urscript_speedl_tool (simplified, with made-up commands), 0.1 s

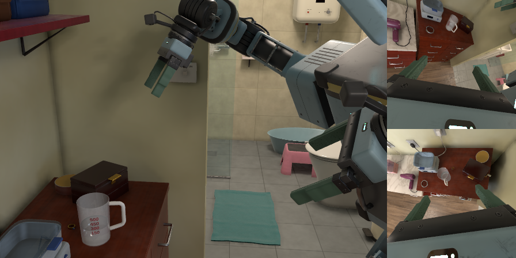R -94 218 905, -50 84 -18, -25 6 97, 110. L 177 247 522, -58 62 52, 42 -32 85, 110. Camera 1354, 0 34 94, 100 -1 0

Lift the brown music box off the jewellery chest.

right: speedl(in_tool([-0.010, 0.031, 0.248, -0.58, -0.02, 0.77]), a=5)
right: rq_move(0)
left: speedl(in_tool([0.000, 0.000, 0.000, 0.00, 0.00, 0.00]), a=5)
left: rq_move(0)
